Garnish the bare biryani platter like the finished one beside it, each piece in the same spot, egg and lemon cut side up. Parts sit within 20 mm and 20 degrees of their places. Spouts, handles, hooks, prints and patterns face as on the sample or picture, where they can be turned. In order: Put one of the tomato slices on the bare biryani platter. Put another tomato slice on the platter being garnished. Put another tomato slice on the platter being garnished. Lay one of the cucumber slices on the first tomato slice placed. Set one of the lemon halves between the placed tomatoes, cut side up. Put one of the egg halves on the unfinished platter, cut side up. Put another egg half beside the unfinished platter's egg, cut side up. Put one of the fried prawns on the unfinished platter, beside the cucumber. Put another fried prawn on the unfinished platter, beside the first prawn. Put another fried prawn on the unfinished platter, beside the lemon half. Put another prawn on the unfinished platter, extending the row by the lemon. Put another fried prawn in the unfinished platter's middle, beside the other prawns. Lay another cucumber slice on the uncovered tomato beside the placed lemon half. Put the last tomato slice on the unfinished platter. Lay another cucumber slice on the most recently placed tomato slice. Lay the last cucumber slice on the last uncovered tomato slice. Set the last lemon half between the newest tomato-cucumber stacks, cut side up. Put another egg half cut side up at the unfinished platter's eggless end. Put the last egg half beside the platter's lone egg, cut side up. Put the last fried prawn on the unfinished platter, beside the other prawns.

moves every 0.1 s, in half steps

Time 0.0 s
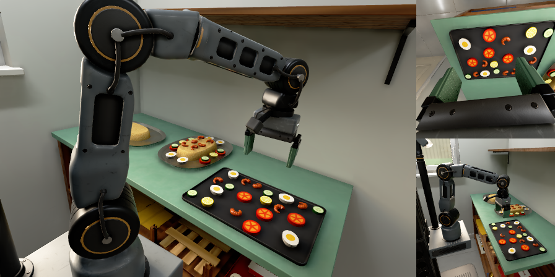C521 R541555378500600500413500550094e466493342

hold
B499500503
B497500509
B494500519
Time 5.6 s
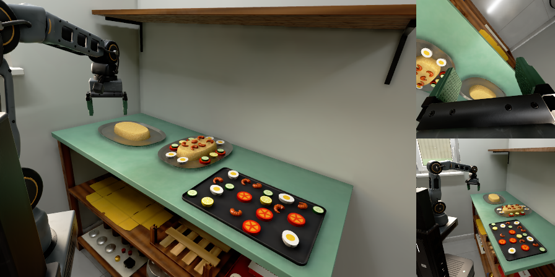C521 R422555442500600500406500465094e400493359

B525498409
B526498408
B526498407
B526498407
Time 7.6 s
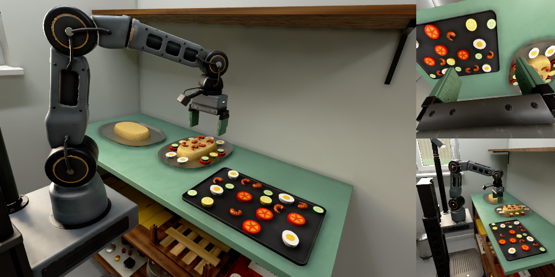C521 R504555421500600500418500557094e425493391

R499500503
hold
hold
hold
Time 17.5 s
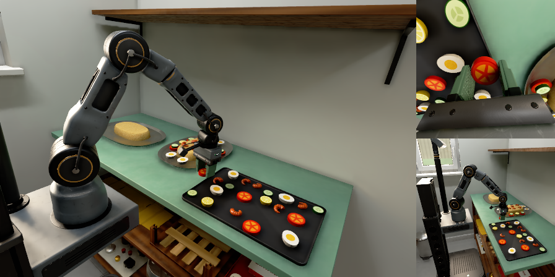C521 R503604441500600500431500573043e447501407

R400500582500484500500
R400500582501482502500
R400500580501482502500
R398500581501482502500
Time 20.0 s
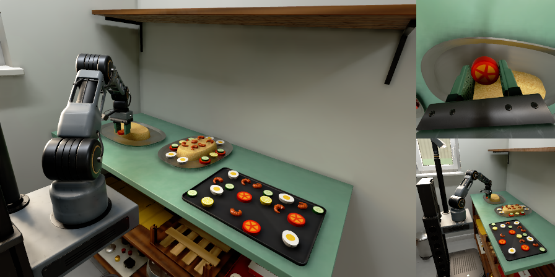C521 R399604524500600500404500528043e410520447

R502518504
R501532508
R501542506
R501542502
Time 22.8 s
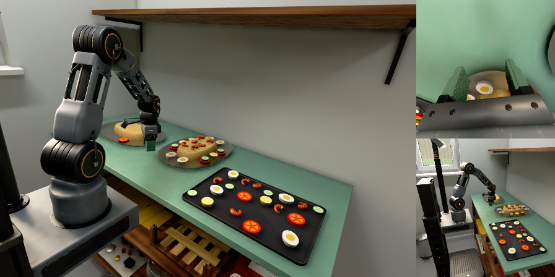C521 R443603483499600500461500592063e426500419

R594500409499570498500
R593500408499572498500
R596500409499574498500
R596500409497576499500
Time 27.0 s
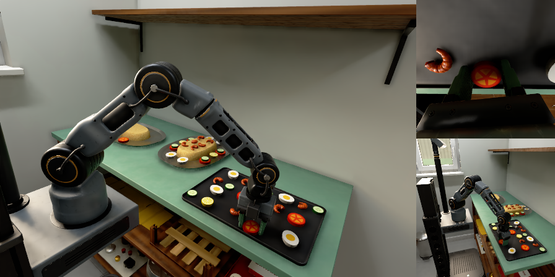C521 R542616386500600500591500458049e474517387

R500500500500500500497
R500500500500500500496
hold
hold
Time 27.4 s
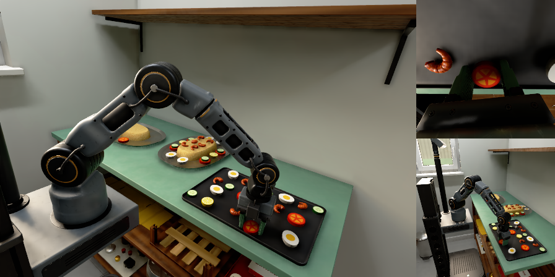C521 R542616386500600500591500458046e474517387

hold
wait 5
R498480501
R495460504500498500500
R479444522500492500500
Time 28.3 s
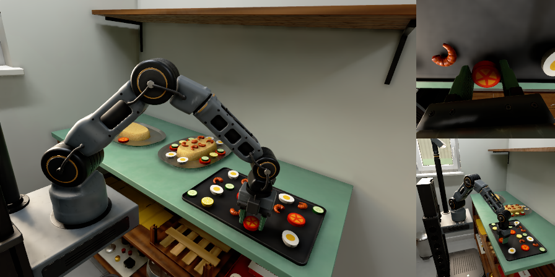C521 R542611386500600500591500459046e472515387

R457442542500484500500
R434452563500476500500
R417470575500472500500
R409486583500468500500
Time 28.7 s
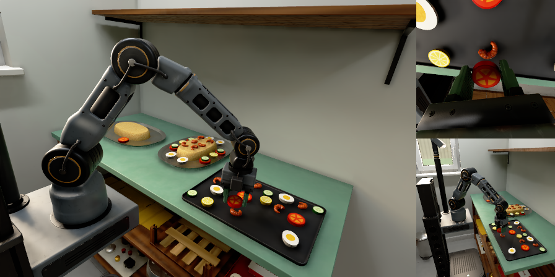C521 R530603398500600500596500473046e460505391

R408494585500466500500
R408498585501462502500
R408500585501460502500
R408500585501458502500
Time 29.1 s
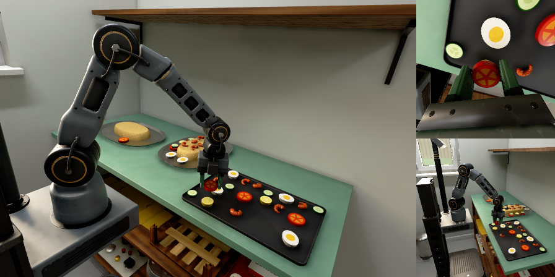C521 R508602417500600500600500502046e447499397

R408500585500456500500
R407500588500454500500
R409500587501452502500
R406500586501450502500
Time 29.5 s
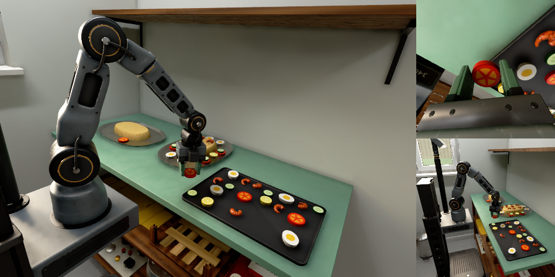C521 R492602433501600500595499531046e437496400

R406502586501450502500
R406502586501448502500
R409500587501448502500
R411500586501448502500
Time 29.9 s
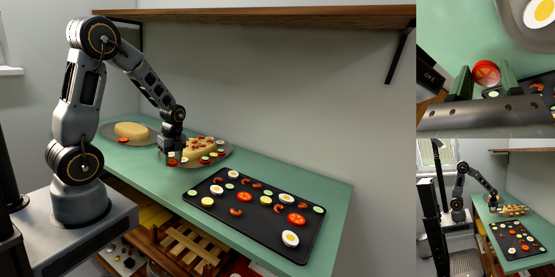C521 R470602452500600500575500566046e431495403

R409500587500446500500
R409502587500446500500
R407500588503446501500
R405500589501446502500
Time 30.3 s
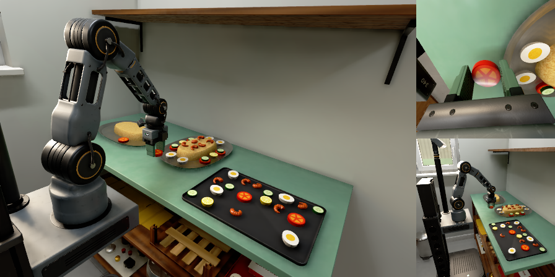C521 R451602470501600500545500589046e427496410

R407500588501448502500
R408502590501448502500
R408502590501448502500
R409500587501450502500
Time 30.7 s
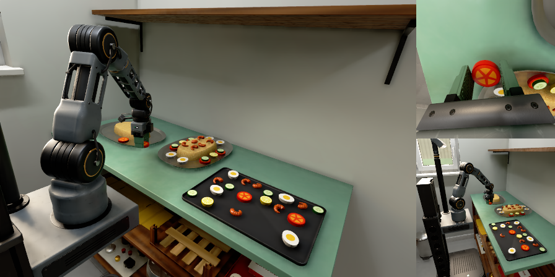C521 R434602485501600500514500599046e423500420

R407500588501450502500
R407502588501452502500
R407502588500454500500
R407502588500456500500
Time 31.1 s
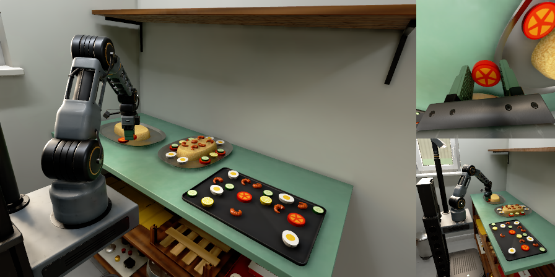C521 R413602505501600499476501597046e417506432

R407502588501456502500
R407502588501458502500
R407502588501462502500
R407504588503464501500
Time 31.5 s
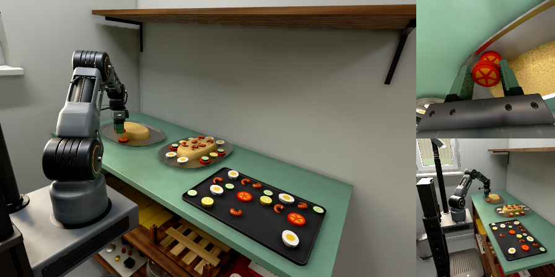C521 R396602520500600499452501588046e408517445

R409506587503468501500
R414506583500472500500
R423508575500476500500
R441512556501482502500
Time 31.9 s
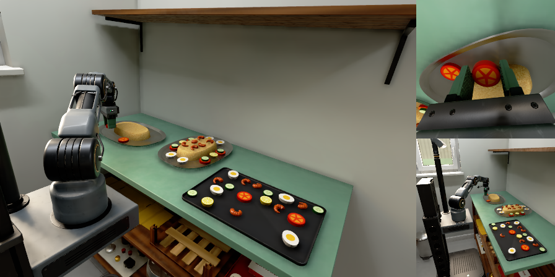C521 R378602537501600499435501576046e400537457

R461514536501490502500
R482510519
R492506508502498499500
hold
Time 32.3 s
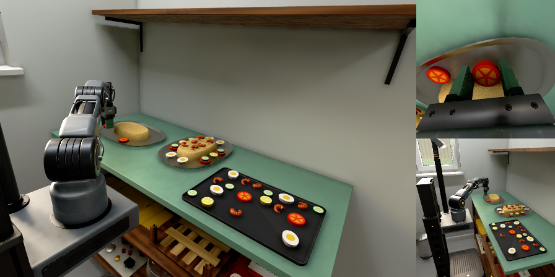C521 R373605541500600500431500573046e397548461

hold
R504516505
R508534508
R507544506
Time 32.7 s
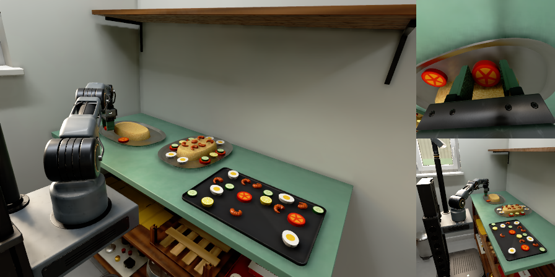C521 R374609542500600500431500573046e397550461

R503542501
R500532500
R500524500
R500514500
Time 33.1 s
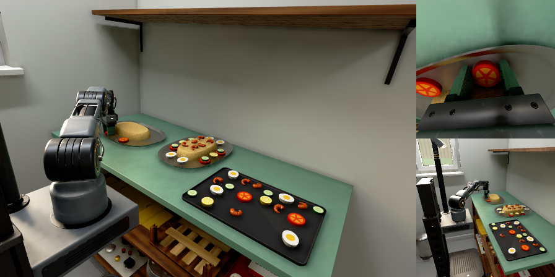C521 R374615543500600500431500573046e397553462

R500508500500500500517
hold
hold
hold
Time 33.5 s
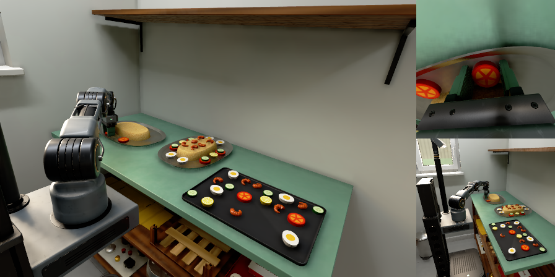C521 R374616543500600500431500573046e397554462

hold
hold
hold
hold
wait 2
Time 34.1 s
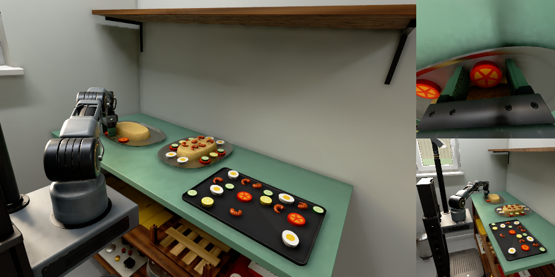C521 R374616543500600500431500573063e397554462

R501480497
R507458495
R527438482502504499500
R554436464502508499500
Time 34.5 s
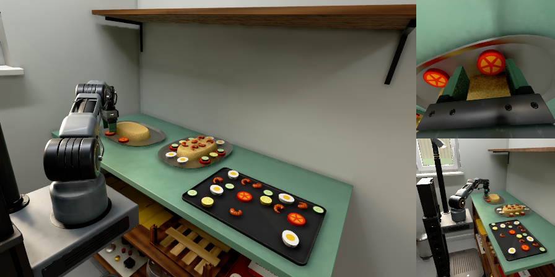C521 R377607540501600501433500574063e398546460

R580448444502510499500
R597466432501512497500
R603484425502514495500
R606494422502516495500
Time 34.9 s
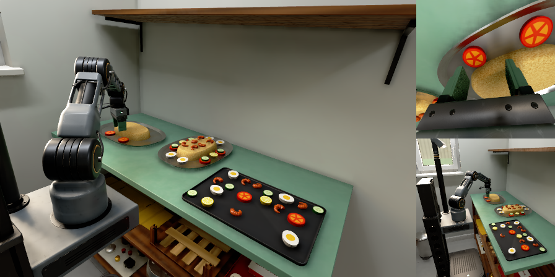C521 R394601528502600503439499579063e407522449

R606498424502516495500
R607500425502516495500
R606500424502518495500
R608500423502520495500
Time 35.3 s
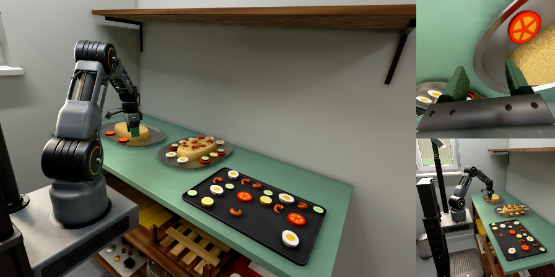C521 R419601511506600505450499587063e416509437

R608500423501520493500
R608500423501520493500
R608498423501520493500
R607498425501522493500
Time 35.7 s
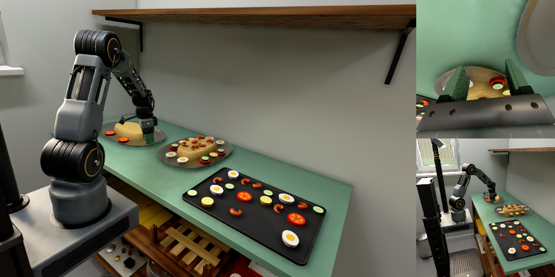C521 R442600495511599505463499593063e423502426

R609500425501522491500
R607500425501522491500
R607498425501522491500
R609498425501524491500
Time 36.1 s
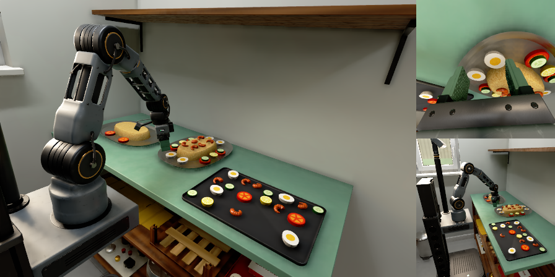C521 R464600479518598504478500598063e429499417

R609500425501524491500
R609500425501524491500
R608498423501524491500
R611498424501524491500
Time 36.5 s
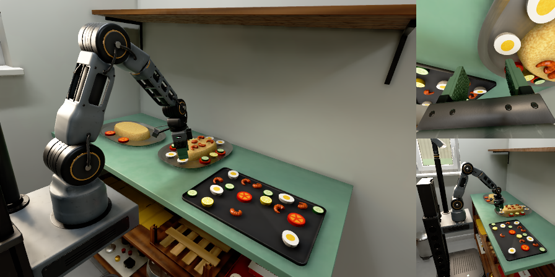C521 R486600464524597502495499600063e434498411

R611498424499522492500
R609500425499522492500
R610500422498522490500
R610500422498522490500
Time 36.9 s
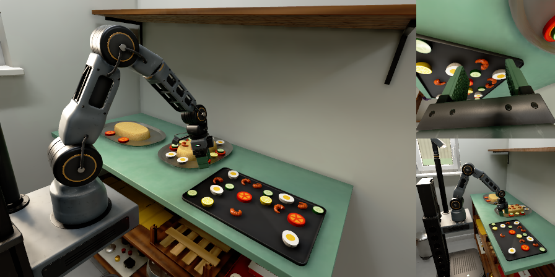C521 R508600448529596497511499599063e441499408

R611498424497522493500
R611500424497522493500
R610500422497522493500
R608500423499520492500
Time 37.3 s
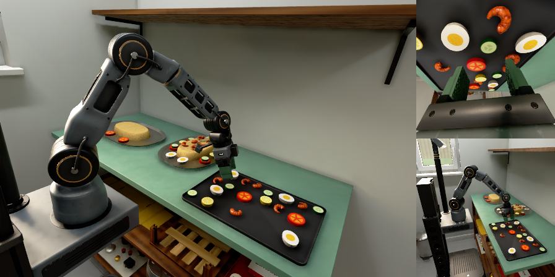C521 R528599434532594492524500597063e451503406

R608498423497520493500
R610500422497518493500
R611500424497518493500
R610502422498516494500
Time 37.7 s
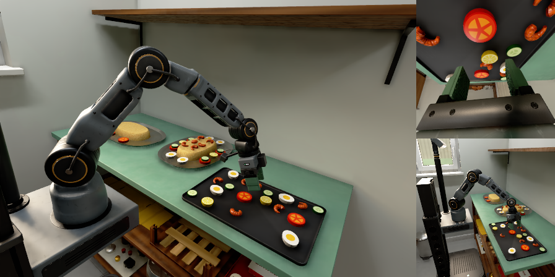C521 R552599416535593486538500592063e463509402

R610506422498516494500
R608512423498514494500
R601522430496512495500
R587530439497510497500
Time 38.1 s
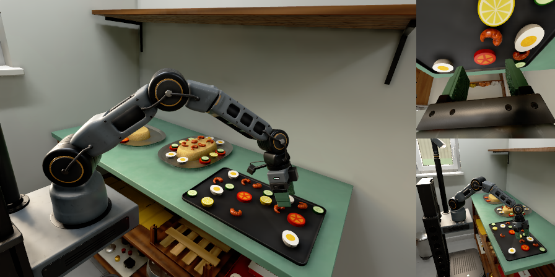C521 R573602401536591481547500588063e477521398

R562538458498508496500
R537538475
R516526491499502498500
hold
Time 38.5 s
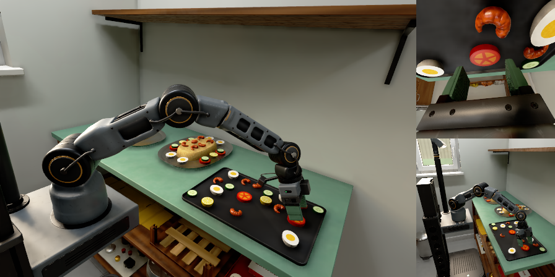C521 R580608396536591479549500587063e484531396

hold
hold
R509514496
R517528493500500500497
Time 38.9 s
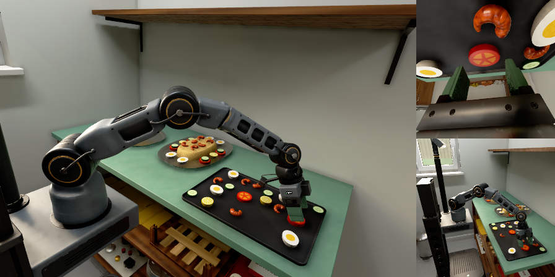C521 R581609396537591479550500587063e485532396

R516532491
R511522495
R506510498499500498497
hold
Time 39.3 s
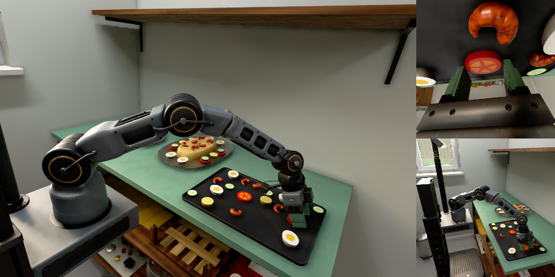C521 R583614395537591479550500587057e487537396

R498500501500500500497
hold
R500500500500500500497
hold
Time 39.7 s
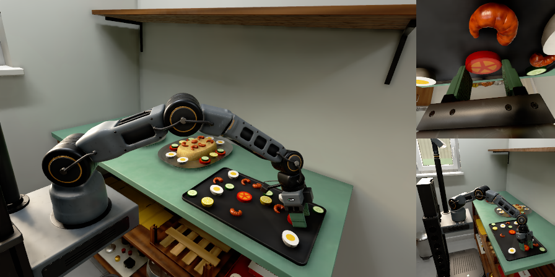C521 R583614395537591479550500587052e487536396

hold
hold
R500500500500500500497
R500500500500500500496
hold
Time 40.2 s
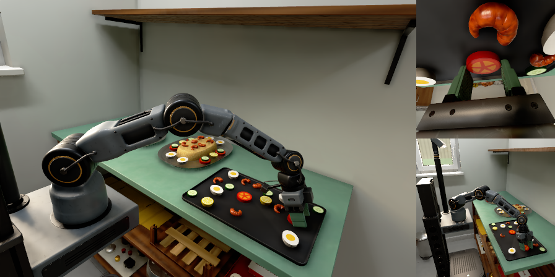C521 R583614395537591479550500587049e487536396

hold
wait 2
R500500500500500500497
R500500500500500500496
R500500500500500500509
